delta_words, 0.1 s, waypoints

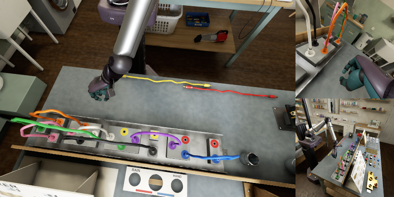R -205 568 256, -1 99 -15, -100 -1 1, 3, tips 16 33 123, 16 59 124, 6 43 74, -10 40 65, -22 39 59. Base. Camera 1506, 1 91 42, 100 -1 0

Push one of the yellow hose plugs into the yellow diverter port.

R right 12 down 1 away 25 tipaway 10 ccw 14 tipleft 1 close 3t500502500i500498499m499500499r500500501l500500500 B500500500
